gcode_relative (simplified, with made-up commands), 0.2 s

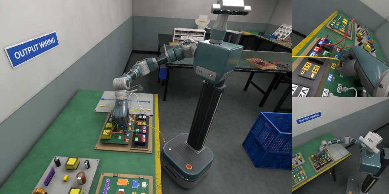R 622 -63 850, -8 17 -98, 73 68 6, 0, tips 15 36 125, 18 55 126, 7 45 63, -10 43 56, -22 41 51. Base. Camera 942 457 1425, -55 -64 -54, -78 62 5

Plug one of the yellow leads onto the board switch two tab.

G91 G1 X-0.5 Y0.0 Z-1.9 A-0.1 B-0.1 C1.1 S0.3
M100 (thumb) 0.5 3.0 -2.0
M100 (index) 1.0 -3.0 -2.5
